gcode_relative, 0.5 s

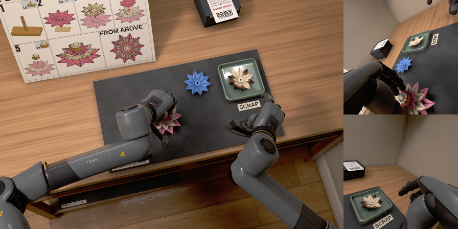R 510 -301 143, 43 11 -90, 60 -78 19, 58, tips 16 -4 124, 28 97 125, 6 44 75, -13 40 66. L 550 -48 85, 2 -2 -100, -80 60 -3, 31, tips 17 -23 124, 26 -70 125, 6 -71 124, -13 -40 67. Camera 128 -9 1280, 33 -5 -94, -12 -99 1

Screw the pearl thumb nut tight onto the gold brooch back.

T1 G91 G1 X0.1 Y0.1 Z0.0 A0.0 B0.0 C0.0 S57.6
T2 G91 G1 X1.4 Y-0.7 Z0.7 A0.1 B0.0 C56.7 S30.8
